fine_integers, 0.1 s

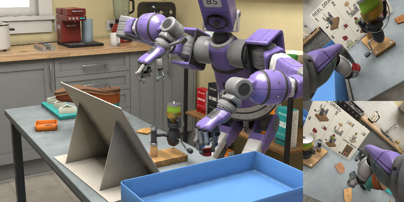R 523 -46 230, 0 0 -100, 94 -34 0, 28, tips 16 17 107, 16 77 108, 6 44 74, -10 40 66. L 613 270 69, 0 0 -100, -92 40 0, 16, tips 15 -25 124, 15 -66 125, 6 -45 65, -10 -42 57. Base. Camera 1777 1040 575, -74 -63 -24, -65 76 0
52276,-4582,22998,25726,18021,-6,2835,1617,1684,10690,1601,7675,10794,616,4363,7409,-988,4008,6589,61315,26968,6879,-17207,26247,-43,1593,1503,-2452,12429,1500,-6622,12494,648,-4468,6466,-1005,-4231,5721,0,0,0

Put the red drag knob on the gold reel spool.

52274,-4563,22996,25726,18022,-2,2809,1613,1683,10693,1597,7706,10792,617,4364,7419,-990,4007,6599,61312,26968,12079,-17204,26266,-27,57,1583,-3108,12312,1578,-6008,12343,646,-4486,6478,-1004,-4246,5730,-13,20,-1
